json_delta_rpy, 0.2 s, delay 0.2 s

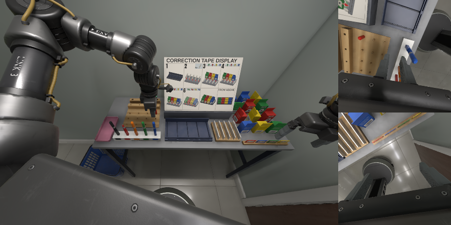R 444 -386 211, 0 0 -100, 0 -100 0, 110. L 456 196 170, 0 0 -100, -96 -29 0, 25. Camera 124 21 597, 63 18 -76, 27 -96 0

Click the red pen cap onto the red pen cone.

{"right": {"position": {"x": 0.3, "y": 0.2, "z": 0.0}}, "left": {"position": {"x": 36.6, "y": 13.6, "z": -28.8}, "rotation": {"roll": 0.1, "pitch": -0.2, "yaw": -0.5}}}
